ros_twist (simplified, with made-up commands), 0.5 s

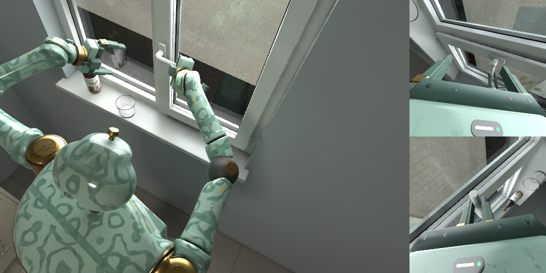R 551 246 446, 53 69 -48, -56 -14 -82, 17. L 407 420 449, 82 -23 -52, 47 -22 85, 110. Camera -29 -257 1191, 47 26 -84, 64 -76 12

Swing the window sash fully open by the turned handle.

right_twist: {linear: {x: -0.161, y: -0.085, z: -0.002}, angular: {x: 0.00, y: 0.00, z: 0.49}}
right_gripper: {position: 0.000}
left_twist: {linear: {x: -0.001, y: -0.001, z: 0.000}, angular: {x: 0.00, y: 0.00, z: 0.00}}
left_gripper: {position: 0.110}
